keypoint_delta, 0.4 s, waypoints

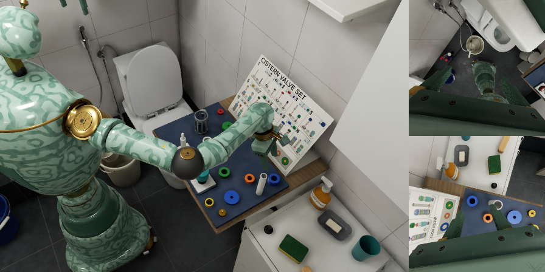R 239 943 626, 29 94 -19, -54 0 -84, 58. L -528 723 1227, 0 100 0, 87 0 -50, 110. Base. Camera 1115, 1 79 61, 100 -1 0

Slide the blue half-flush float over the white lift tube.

R535575519518489452488489478 L500500500499500500499500500 B500500500
